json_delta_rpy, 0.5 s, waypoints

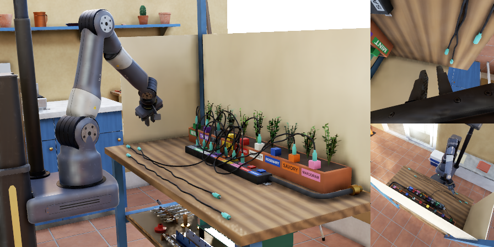R 439 296 155, 27 65 -71, -89 -11 -44, 20. Base. Camera -290 -1504 505, 44 88 -19, 89 -45 -4

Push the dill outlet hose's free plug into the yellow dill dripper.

{"arm": {"position": {"x": -11.7, "y": 93.4, "z": -112.3}, "rotation": {"roll": 4.7, "pitch": 26.7, "yaw": -13.5}}}
